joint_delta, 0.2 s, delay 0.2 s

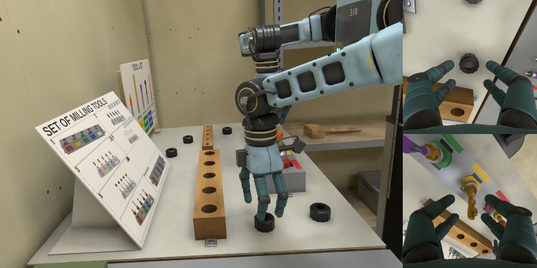R joints 83 16 -88 111 83 -92 -40, 341 24 159, 0 0 -100, -72 70 0, 47, tips 19 -32 131, 19 32 131, -19 28 131, -19 -28 131. L joints 79 72 -101 115 77 -72 -29, 401 303 58, 0 0 -100, -26 97 0, 50, tips 19 33 131, 19 -33 131, -19 -33 131, -19 33 131. Torso joints 716. Base. Camera 474 827 376, 7 -95 -29, -100 -5 -9

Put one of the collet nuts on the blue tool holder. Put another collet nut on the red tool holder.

R611538609486649401440504t500498500i500502500m500505500r500495500 L491505517508498493733501t500500500i500500500m500500500r500500500 B500500500
